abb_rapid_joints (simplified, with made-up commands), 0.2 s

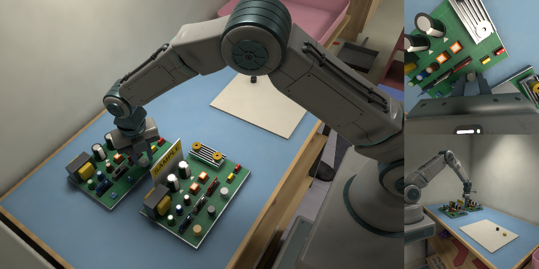R joints -17 47 -3 84 3 48 46, 633 157 52, 0 0 -100, -55 -83 0, 28. Torso joints 458. Base. Camera 164 503 774, 39 -52 -76, -84 -54 -6
MoveAbsJ [-17.5,47.3,-3.3,84.1,3.4,48.4,46.5], v10, fine, tool0;
g_MoveTo 28.3;
Set_torso [457.9];
Set_base [0.0,0.0,0.0];

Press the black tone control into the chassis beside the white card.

MoveAbsJ [-15.3,44.1,-3.3,86.3,3.1,49.7,44.1], v200, fine, tool0;
Set_base [0.2,0.0,0.0];
